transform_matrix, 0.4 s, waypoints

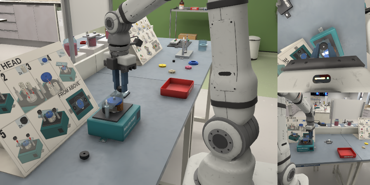R 428 -168 129, 0 0 -100, -91 41 0, 27. Camera 103 647 484, 28 -88 -39, -95 -30 -1
matrix: -0.407 -0.913 0.000 0.428 -0.913 0.407 -0.003 -0.168 0.003 -0.001 -1.000 0.129; gripper: 0.027

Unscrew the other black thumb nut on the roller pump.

matrix: 0.540 -0.842 -0.007 0.428 -0.842 -0.540 -0.005 -0.170 0.000 0.008 -1.000 0.130; gripper: 0.001
